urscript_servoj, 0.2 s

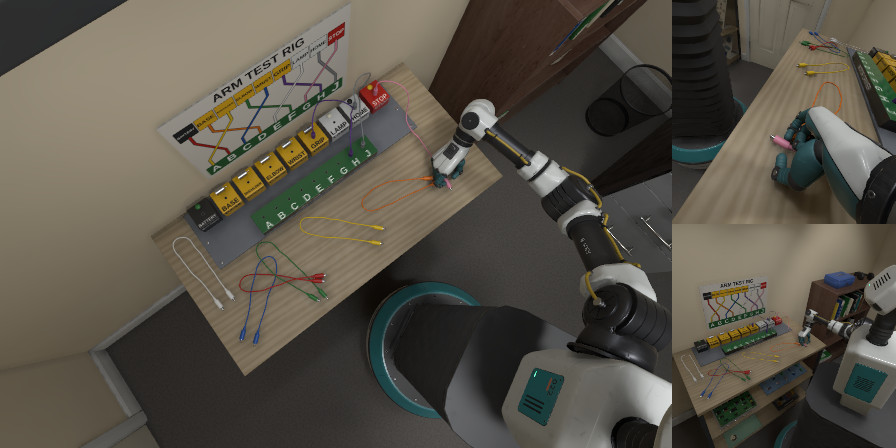R joints 15 51 71 91 -99 -67, 339 -452 1, -34 18 -92, 46 89 0, 11, tips 17 28 107, 18 66 108, 6 43 74, -10 40 66, -21 39 59. Torso joints 312. Base. Camera 486 21 1096, 8 -17 -98, -88 -48 1
servoj([0.2545, 0.8936, 1.2390, 1.5955, -1.7282, -1.1681])
rq_move(225)
set_thumb([0.017, 0.028, 0.107])
set_index([0.018, 0.066, 0.108])
set_middle([0.006, 0.043, 0.074])
set_ring([-0.010, 0.040, 0.066])
set_little([-0.021, 0.039, 0.059])
set_torso([0.312])
set_base([0.000, 0.000, 0.0000])

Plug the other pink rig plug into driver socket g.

servoj([0.2664, 0.8986, 1.1822, 1.5878, -1.7399, -1.2173])
rq_move(224)
set_thumb([0.018, 0.027, 0.106])
set_index([0.018, 0.066, 0.107])
set_base([0.000, 0.000, -0.0006])
